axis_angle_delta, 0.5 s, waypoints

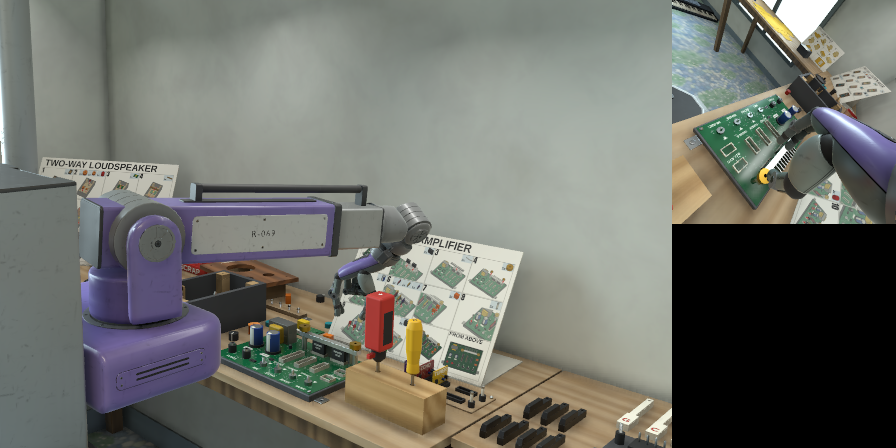R 553 -7 148, -1 2 -100, -30 96 2, 38, tips 15 21 122, 24 74 123, 6 74 123, -9 32 78, -18 32 70. Base. Camera -563 -997 646, 72 67 -21, 69 -73 3

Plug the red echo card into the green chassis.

position: 0.1 0.2 0.0; rotation: -0.93 0.35 0.11 0.1; gripper: 3.8; thumb: 0.0 0.0 0.0; index: 0.0 0.0 0.1; ring: 0.0 0.0 0.0; little: 0.0 0.1 0.0
base: -0.5 -1.5 0.0
